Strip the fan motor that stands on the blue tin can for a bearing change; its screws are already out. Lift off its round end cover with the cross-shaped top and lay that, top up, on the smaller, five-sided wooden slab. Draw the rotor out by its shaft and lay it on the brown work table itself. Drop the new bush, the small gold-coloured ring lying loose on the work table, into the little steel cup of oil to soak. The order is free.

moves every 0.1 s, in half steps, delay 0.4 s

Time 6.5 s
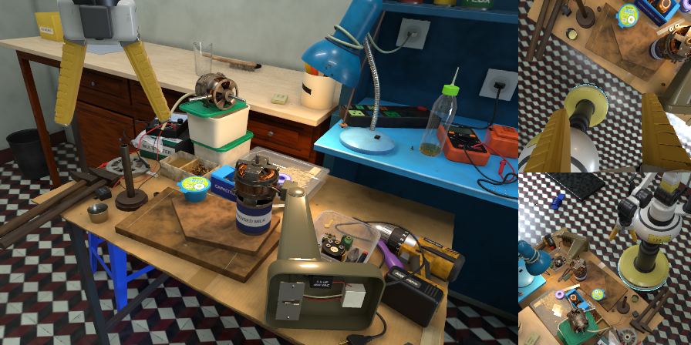C530 R446554367500600500596500526111e403439282

hold
R507502506500496500500
R521508515500488500500
R538514525500480500500
R552518534500472500500
R560520542500468500500
R564520545500466500500
R568522545500464498500
R566522543500466498500
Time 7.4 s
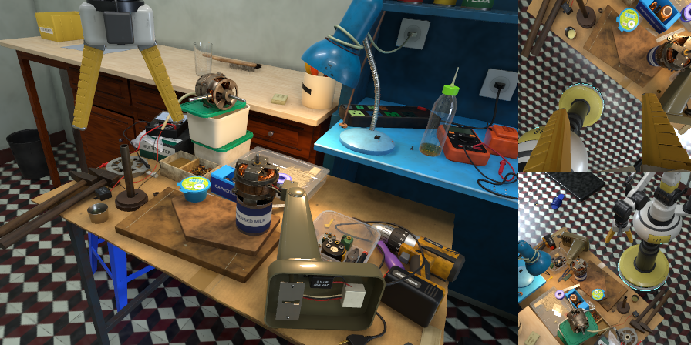C530 R452556371500600500593500537111e406439287

R568522545500464498500
R566522545500464498500
R566522545502464498500
R566522545502466498500
R566522545500466498500
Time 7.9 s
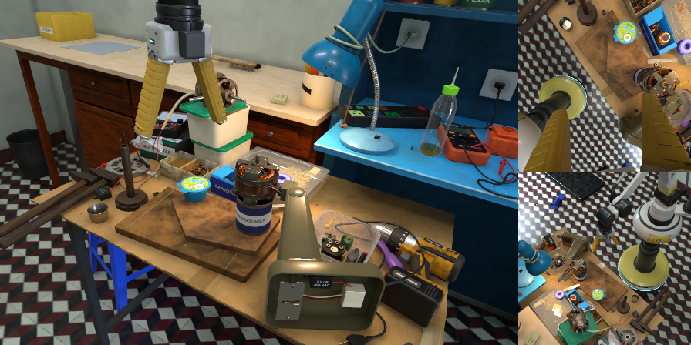C530 R469562383499600499576501565111e418443304

R566522545500466498500
R562520542502468498500
R557518537502470498500
R547514531500474498500
R532510523500482498500
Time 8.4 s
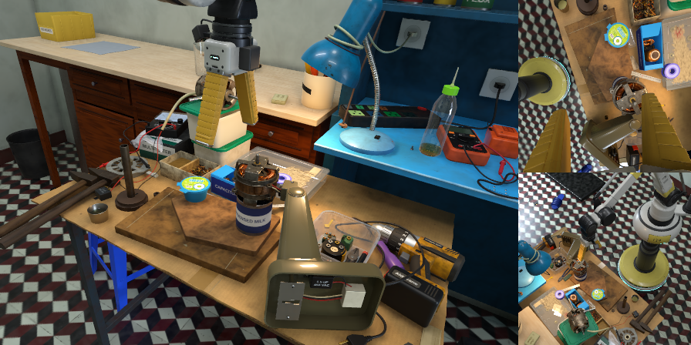C530 R488568395499600499550501587111e430452318

R518506512502490498500
R507502504
hold
hold
R500504500
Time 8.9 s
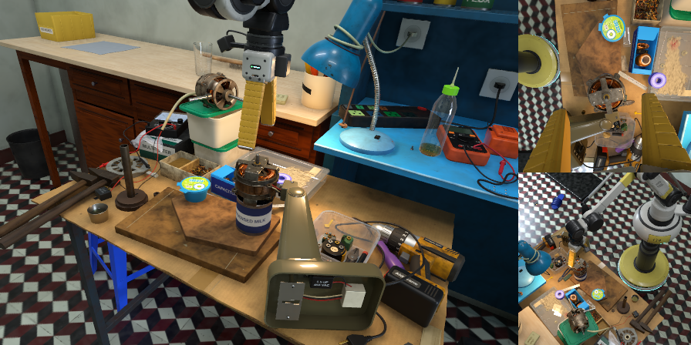C530 R500572404500600500529501596111e439461327

R500520500
R498538502498500500500
R498548502
R498550502
R500546500500502500500
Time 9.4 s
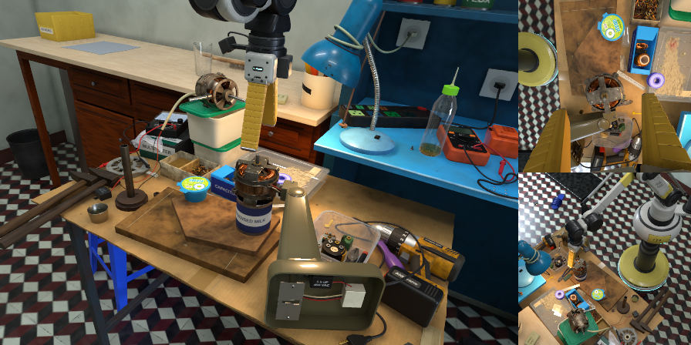C530 R500573404500600500528500596111e440461327

R500542500
R500536500
R500530500
R500516500
R500506500
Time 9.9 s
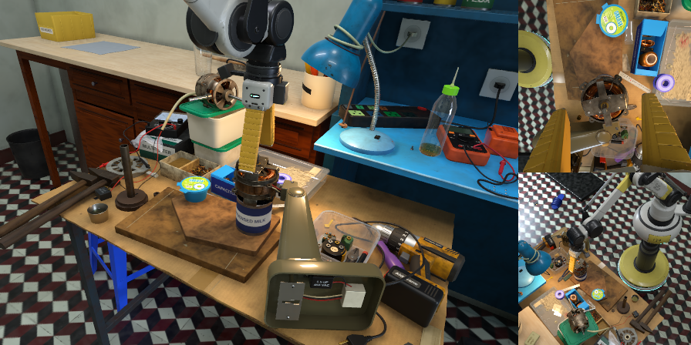C530 R500586404500600500529500596111e443466332

hold
R500500500500500500460
R500500500500500500460
R500500500500500500460
R500500500500500500460
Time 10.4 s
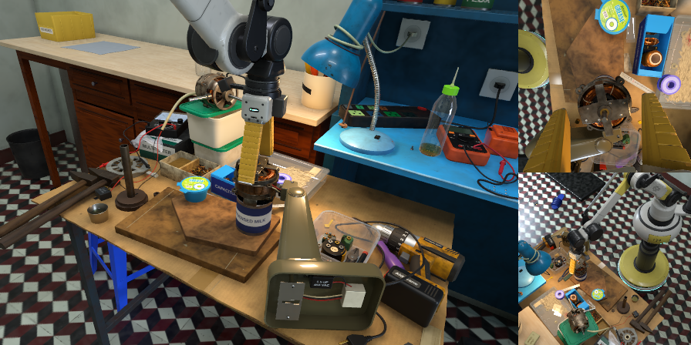C530 R500591404500600500529500596111e445469334

R500500500500500500477
hold
hold
hold
R500486500
R500468500
